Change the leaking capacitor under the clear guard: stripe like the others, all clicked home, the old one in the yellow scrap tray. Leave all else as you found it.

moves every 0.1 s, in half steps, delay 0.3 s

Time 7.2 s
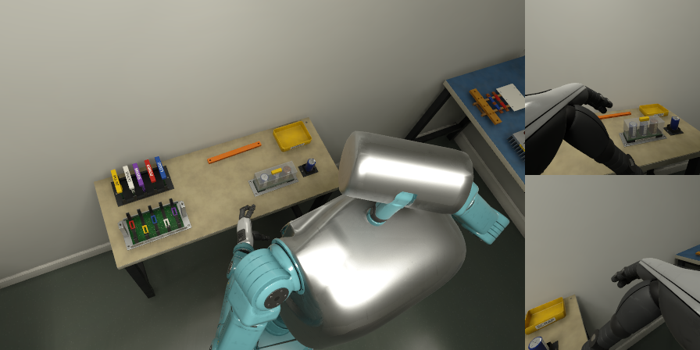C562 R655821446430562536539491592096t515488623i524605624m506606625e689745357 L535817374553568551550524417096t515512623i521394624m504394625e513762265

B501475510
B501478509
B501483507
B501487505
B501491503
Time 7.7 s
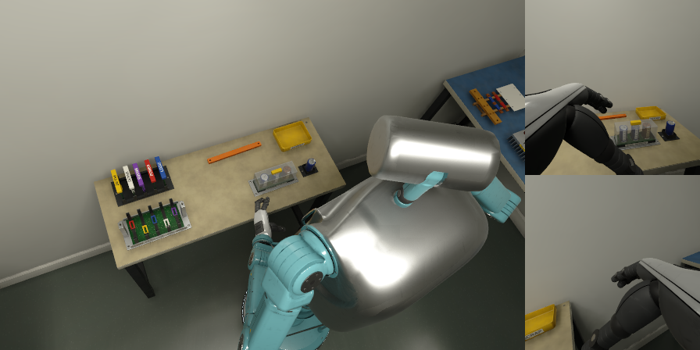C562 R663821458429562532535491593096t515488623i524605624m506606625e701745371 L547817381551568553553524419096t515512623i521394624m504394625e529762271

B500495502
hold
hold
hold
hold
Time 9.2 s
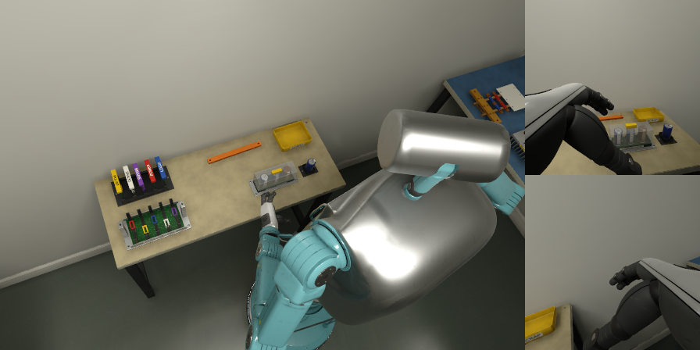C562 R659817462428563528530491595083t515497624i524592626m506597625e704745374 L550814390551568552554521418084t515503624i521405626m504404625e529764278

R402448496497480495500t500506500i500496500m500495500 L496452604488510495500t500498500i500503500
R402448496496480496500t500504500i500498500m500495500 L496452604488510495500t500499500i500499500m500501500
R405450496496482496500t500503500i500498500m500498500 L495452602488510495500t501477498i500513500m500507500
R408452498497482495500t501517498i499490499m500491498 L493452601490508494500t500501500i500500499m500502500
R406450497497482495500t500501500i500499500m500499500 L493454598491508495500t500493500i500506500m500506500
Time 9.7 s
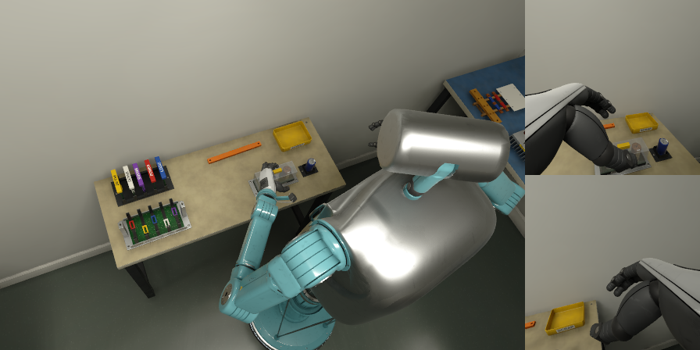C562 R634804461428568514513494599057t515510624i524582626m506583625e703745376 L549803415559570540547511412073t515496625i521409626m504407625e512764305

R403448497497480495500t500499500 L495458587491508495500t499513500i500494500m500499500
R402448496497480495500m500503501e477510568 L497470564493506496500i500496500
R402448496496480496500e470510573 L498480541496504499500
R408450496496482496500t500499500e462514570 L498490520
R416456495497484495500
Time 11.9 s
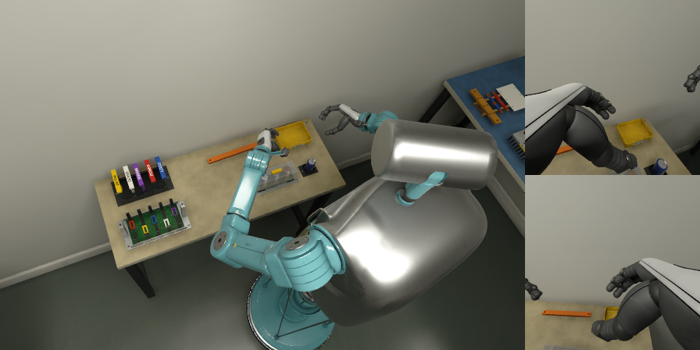C562 R589791458434574489482500598052t515514624i524580626m506580625e687764400 L548801441565571528540500408072t515496625i521410626m504410625e508767334

R500540500e497546497 L500542500e506546500
R500540500e497546497 L500540500e506546500
R500540500e497544497 L500540500e504546498
R500544500e497544497 L500542500e506546500
R500542500e497544497 L500542500e504546498
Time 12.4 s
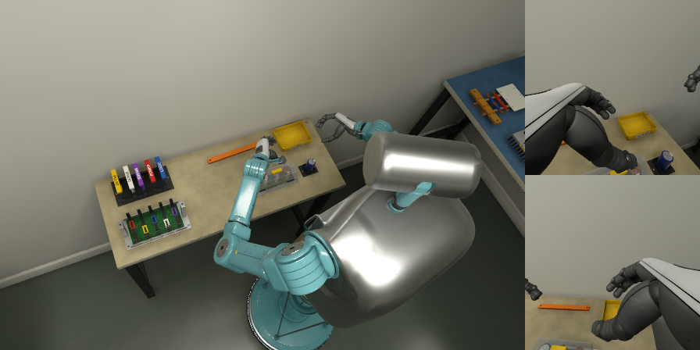C562 R589805458434574489483500598052t515514624i524580626m506580625e686779399 L548815441565571528540500408072t515496625i521410626m504410625e510782334

R500542500e497546497 L500544500e504546498
R500540500e497544497 L500540500e503546500
R500542500e497544497 L500542500e506546500
R500540500e497544497 L500540500e506546500
R500540500e497544497 L500540500e503546500
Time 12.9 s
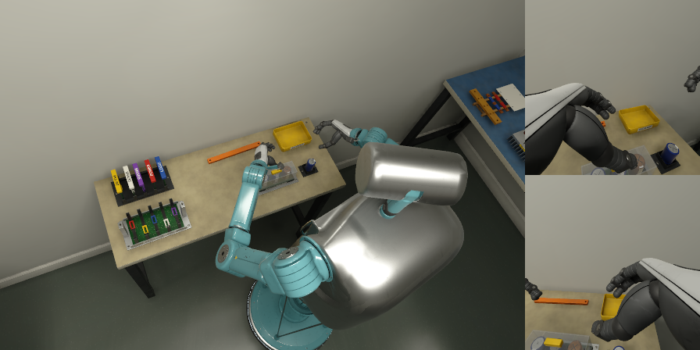C562 R589816458434574489482500598052t515514624i524580626m506580625e685791398 L548826441565571528540500408072t515496625i521410626m504410625e512794333

R500540500e499544499 L500540500e503546500
R500542500e497544497 L500542500e506548500
R500542500e497544497 L500542500e506548500
R500540500e497544497 L500540500e506548500
R500542500e496546496 L500540500e506548500
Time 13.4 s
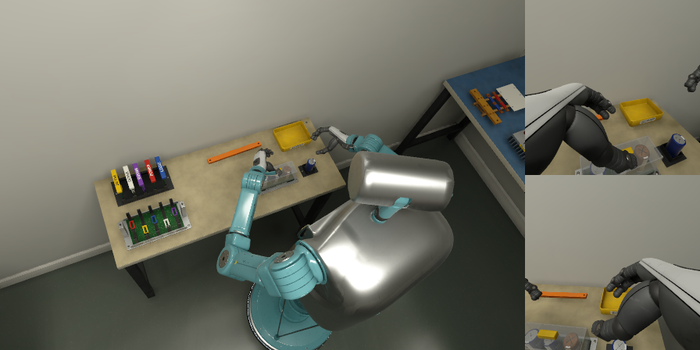C562 R589827458434574489483500598052t515514624i524580626m506580625e684803397 L548837441565571528540500408072t515496625i521410626m504410625e513807333

R500542500e496546496 L500542500e506548500
R500536500e497544497 L500538500e506548500
R500528500e497542500 L500528500e504546501
R500518500e496532499 L500516500e504534501
Re496516496 Le506516500
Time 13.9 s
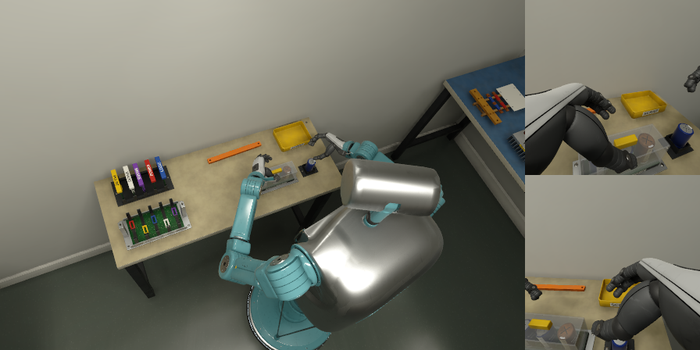C562 R589837458434574489483500598052t515514624i524580626m506580625e683813396 L548847441565571528540500408072t515496625i521410626m504410625e514817333

hold
hold
hold
hold
L504508501
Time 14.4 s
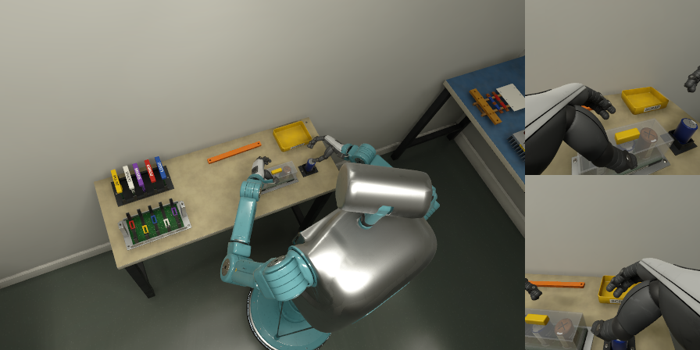C562 R589841458434574489483500598052t515514624i524580626m506580625e683819396 L548851441565571528540500408072t515496625i521410626m504410625e515824333

L507518504
L513530509
L518538510t500498500i500502500m500503500
L516540509t500496500i500504500m500505500
L513536506m500505500
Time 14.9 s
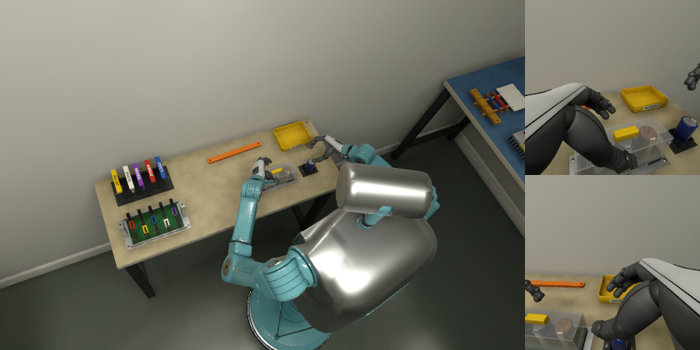C562 R589841458434574489483500598052t515514624i524580626m506580625e683819396 L549853441565571528540500408072t515496625i521410626m504410625e516824333

L507528504t500496500i500504500m500505500
L506520502499500499500t500497500i500504500m500505500
L501512501t500497500i500504500m500505500
L500506500t500497500i500504500m500505500
Lt500496500i500505500m500499500
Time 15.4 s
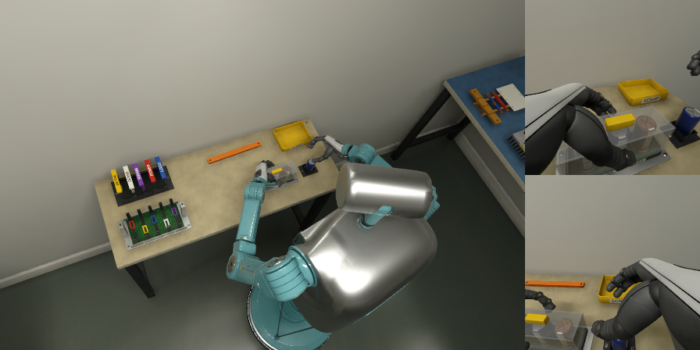C562 R589841458434574489483500598052t515514624i524580626m506580625e683819396 L553862443565571528539500408061t515492625i521415626m504417625e520825335

Lt500496500i500505500m500499500
Lt500496500i500500499
Lt500496500
Lt500495499i500504499m500503499
Lt501481497i499515499m500508499
Lt503468492i499524496m500513497
L500496500t503464490i499526495m500514497
L500492500t503463489i499527494m500515497
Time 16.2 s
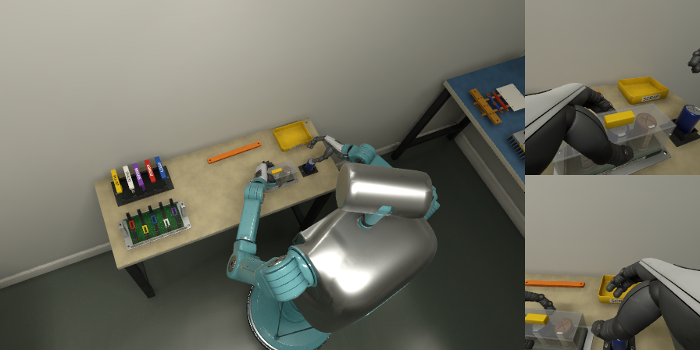C562 R589841458434574489483500598052t515514624i524580626m506580625e683819396 L553863443565571528539499408051t515485624i521419625m504419625e520825336

L500480500
L500466500
L499448499
L497442500
L493434499
L484432494e470488500
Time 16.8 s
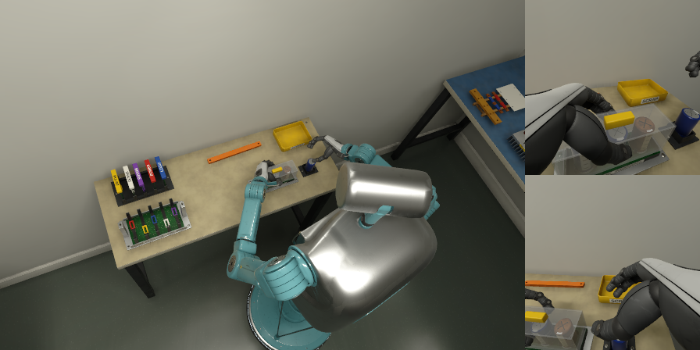C562 R589841458434574489483500598052t515514624i524580626m506580625e683819396 L553859443565571528540499408050t514484624i520420625m504420625e520825335

L465444485e454484491
R497502497500498500500 L446462476
R483512493 L423476466
R469522486500498500500 L407486460
R452536479500496500500 L401492458
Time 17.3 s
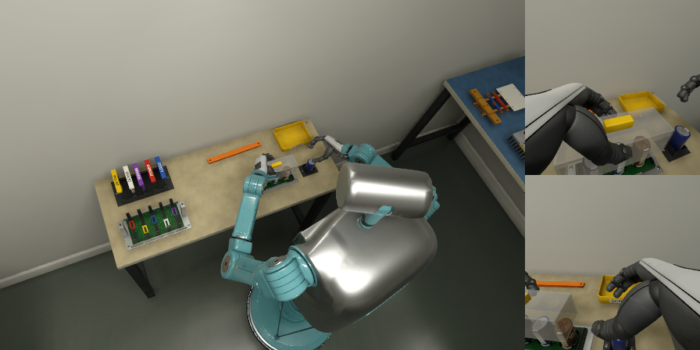C562 R589841458434574489483500598052t515514624i524580626m506580625e683819396 L549844442565571528540500408050t514485624i520420625m504420625e514823335

R438546474500494500500 L404494458
R436548473500494500500 L407494460
R440544474500496500500 L407494460
R456534480 L411494461
R471522488500498500500 L420494464
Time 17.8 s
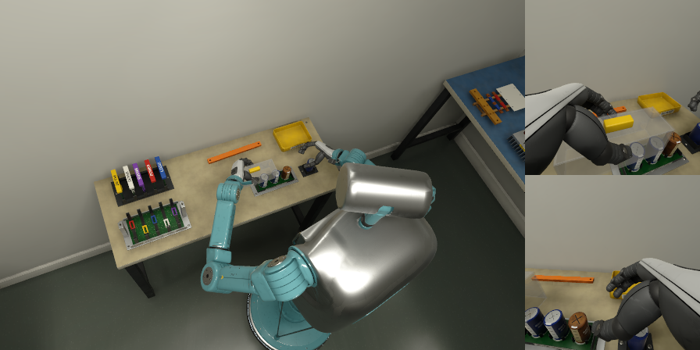C562 R578850453435574486479500598052t515514624i524580626m506580625e672825393 L523840431565571528540499408050t514485624i520420625m504420625e496816321

R487510494 L442496475
L465498485
L484498494
hold
hold
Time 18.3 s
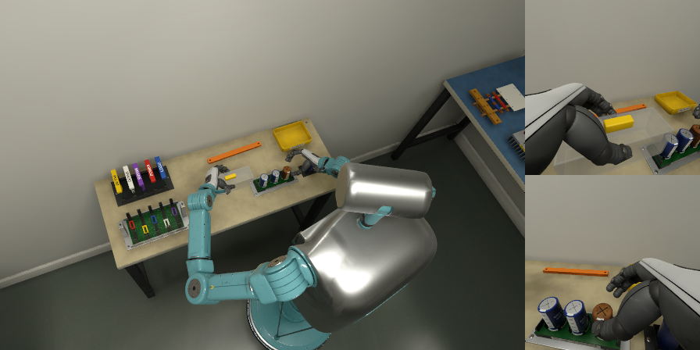C562 R569856449435574484477500597052t515514624i524580626m506580625e666828391 L504839422565571528539500408050t514485624i520420625m504420625e489810314

L500500500
R500502500
R497506500
R493512499t500503500i500497500m500497500
R490522499t500505500i500495500m500495500
R489530498t500505500i500495500
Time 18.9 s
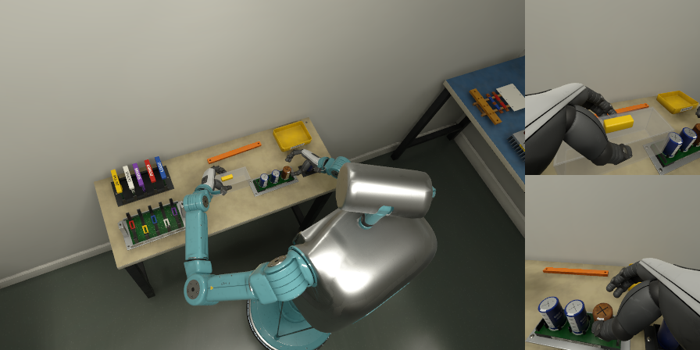C562 R569856449435574484477500597052t515514624i524580626m506580625e666828391 L502838422565571528539499408050t514485624i520420625m504420625e489810314

R489532498t500504500i500494500m500495500
R490528499t500504500i500494500m500495500
R496522499t500504500i500494500m500495500
R499514499t500504500i500494500m500495500
R499508499t500504500i500494500m500495500
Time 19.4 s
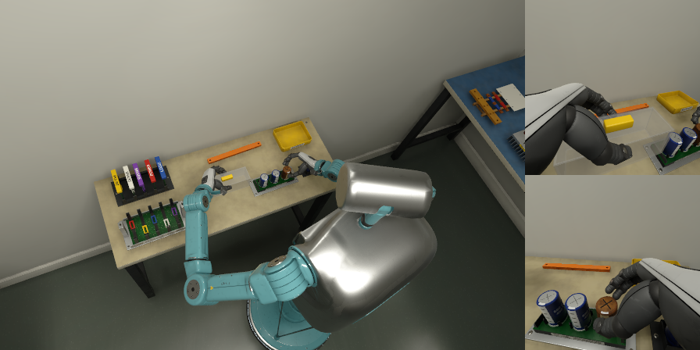C562 R566863449435574484477500597040t515519624i524573626m506574625e663829390 L502838422565571528540499408050t514485624i520420625m504420625e489810314

Rt500504500i500499500m501500500 Lt505462488m500514496
Rt500501500
Rt501513497i499492498m500493498
Rt502525492i498484495m499485495
Rt503535486i497479493m499480492
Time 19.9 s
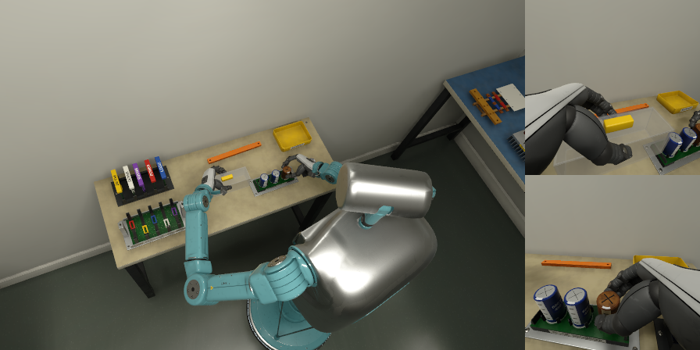C562 R566866449435574484477500597031t516523625i524568626m506570626e662829390 L502838422565571528539499408050t514485624i520420625m504420625e489810314

hold
Rt504535486i497480493m499481492
Rt504534486
R500496500
R500490500
R500478500 Lt503463489
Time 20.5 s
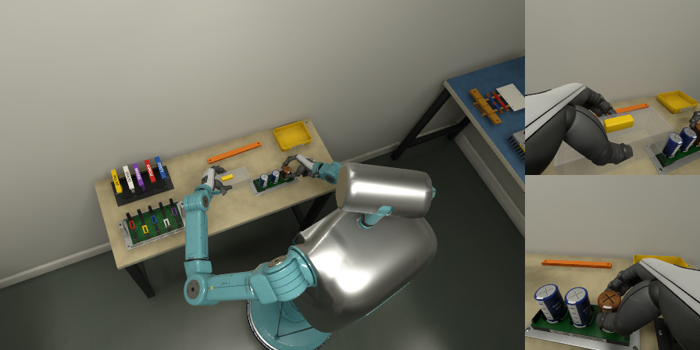C562 R566866449435574484477500597027t515526624i524566625m506569625e662829390 L502838422565571528540499408050t515485624i520420625m503420625e489810314

R500464500
R500444503501500501500
R504444504501498496500
R504452514506494490500
R503462524512490484500
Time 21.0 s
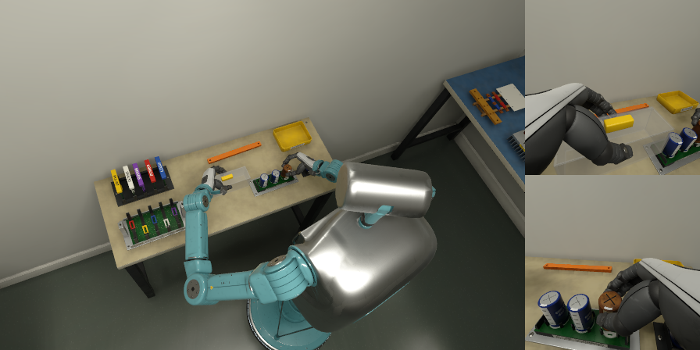C562 R566859449435574484477500597026t515526624i524565625m506569625e662829390 L502838422565571528539499408050t515485624i520420625m503420625e489810314

R501476533516486476500
R501486538518484473500
R502494540520482472500
R502496540520482472500
R502494540521482470500
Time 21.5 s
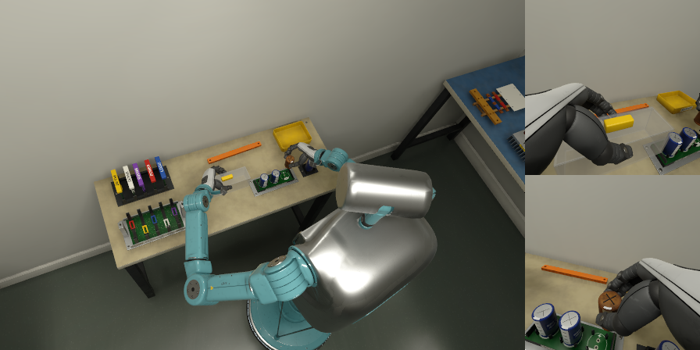C562 R567850456449585488467494594026t515526624i524565625m506568625e661827402 L502838422565571528540499408050t515485624i520420625m503420625e489810314

R502494540521482470500 Lt502462489
R502494537520482472500
R501496535520482475500
R502498537520482475500
R502498540520482472500
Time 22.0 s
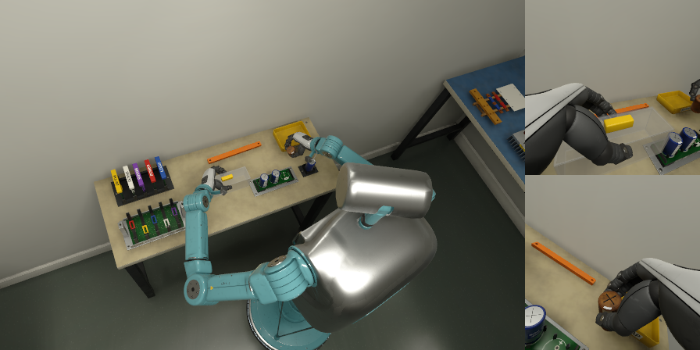C562 R568850467475597498449488585026t515526624i524565625m506568625e658821416 L502838422565571528540499408050t514485624i520420625m503420625e489810314

R503506542520484472500
R501514544521482470500
R503520545521482470500
R504524547520482472500
R504528547521482473500
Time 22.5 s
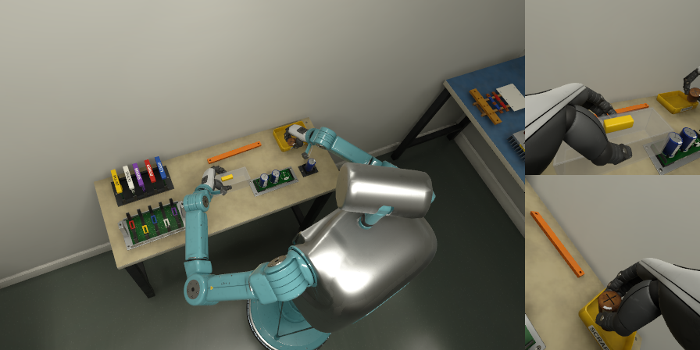C562 R570851478500599514433489573026t516526624i524565625m506568625e653816425 L502838422565571528540499408050t514485624i520420625m503420625e489810314

R504528547521482473500
R504526544520484472500
R502524540517484475500
R502518528513488482500
R503510518509492490500
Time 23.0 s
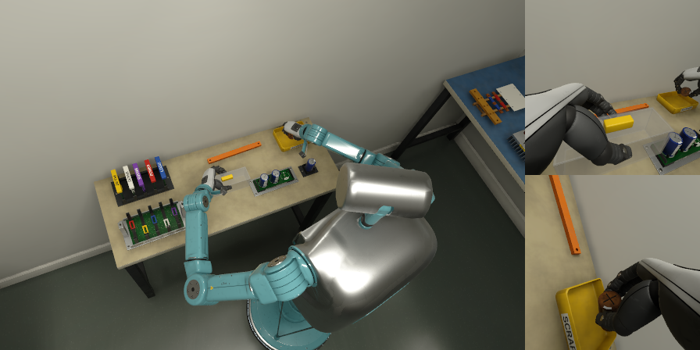C562 R572858491521592534420496560026t516526624i524565625m506568625e647812430 L502838422565571528540499408050t514485624i520420625m503420625e489810314

R502504507
R500500503
hold
hold
R501508499
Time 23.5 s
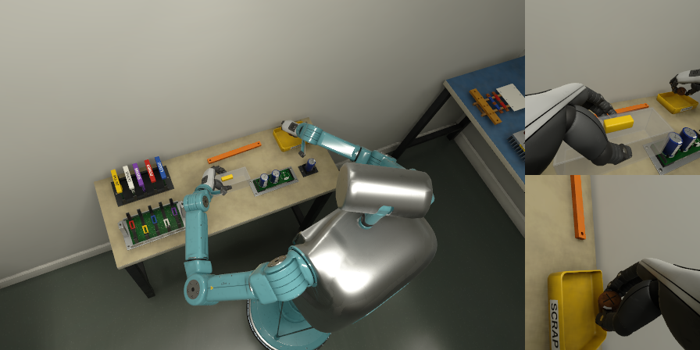C562 R572861496527587542416500554026t516526624i524565625m506568625e645811432 L502838422565571528540499408050t514485624i520420625m503420625e489810314

R503518497
R503532497501500499500
R501540496
R501540496
R503534497
R501522499
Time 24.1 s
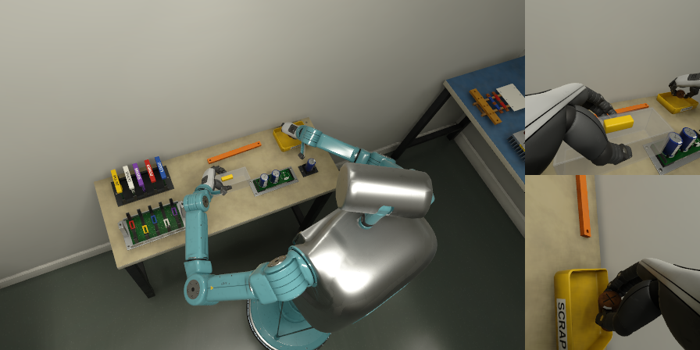C562 R573867496527586542416500554026t516526624i524565625m506568625e644813430 L502838422565571528540499408050t514485624i520420625m503420625e489810314

R500512500t503527491i498486496m500486495
R500506500t501510498i499495499m500495499
R499504499t500499500i500501500m500501500
R499502499t499499500m500501500
Rt499499500i500502500m500502500
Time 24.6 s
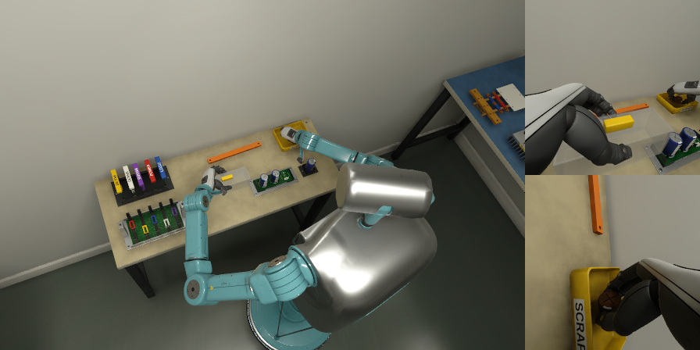C562 R573872495527586542416500554026t516526624i524565625m506568625e643814429 L502838422565571528540499408050t514485624i520420625m503420625e489810314

Rt500499500i500502500m500502500
Rt500495500i500506500m500506500
Rt500490500i499512500m500511500
Ri499511500
Rt499494500m500505500
hold
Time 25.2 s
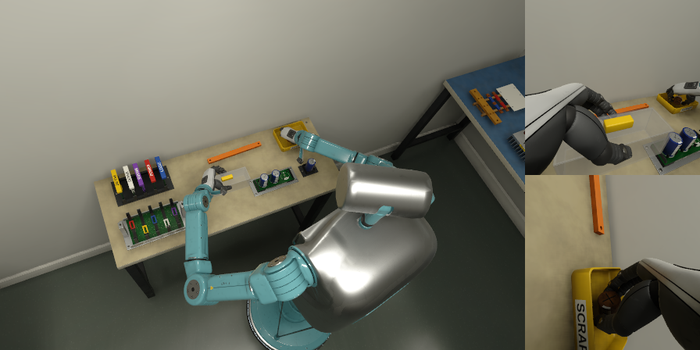C562 R573873495527586542416500554037t516520624i525571626m506574625e642814428 L502838422565571528540499408050t514485624i520420625m503420625e489810314

hold
R500490500
R501478499
R501464499e515488513
R503454497499498501500
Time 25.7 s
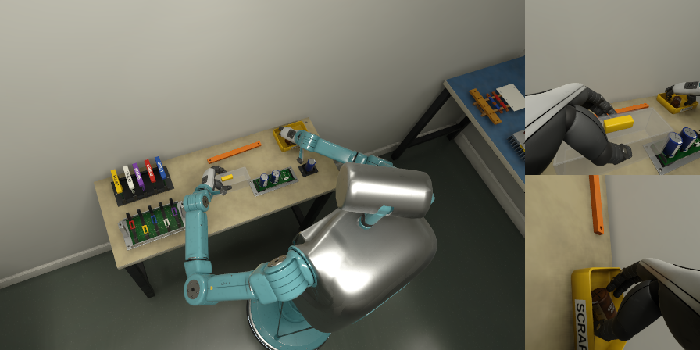C562 R573872495527586542416500554053t515513625i524580626m506581625e643814429 L502838422565571528540499408050t514485624i520420625m503420625e489810314

R508448491496492502500
R513452482490484502500
R518464471486476504500
R525474463483470504500
R527480460482466505500
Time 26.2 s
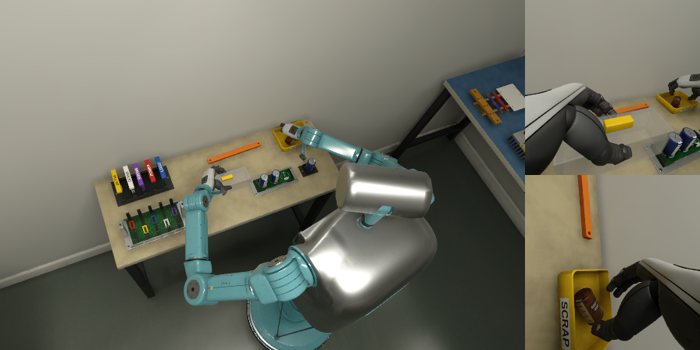C562 R574861494525588542414500551053t515513625i524580626m506581625e650810432 L502838422565571528539499408050t514485624i520420625m503420625e489810314

R526480459482464505500
R526482459480466504500
R526484462480468504500
R525486463482468505500
R525488460480466504500
